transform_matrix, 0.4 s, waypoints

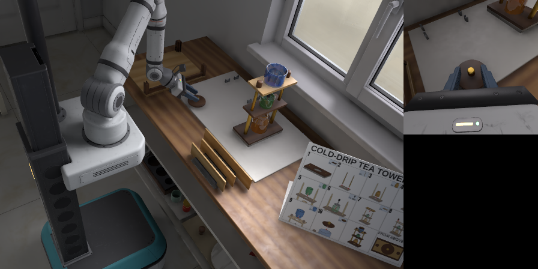R 519 128 811, 73 -37 -58, -45 -89 0, 42. Base. Camera -242 -906 1884, 44 54 -71, 84 -53 11
matrix: 0.515 -0.448 0.731 0.519 -0.259 -0.894 -0.365 0.128 0.817 -0.001 -0.577 0.811; gripper: 0.042
base: 0.000 0.000 0.000

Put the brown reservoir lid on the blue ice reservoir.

matrix: 0.516 -0.447 0.731 0.525 -0.259 -0.895 -0.364 0.125 0.816 -0.002 -0.578 0.801
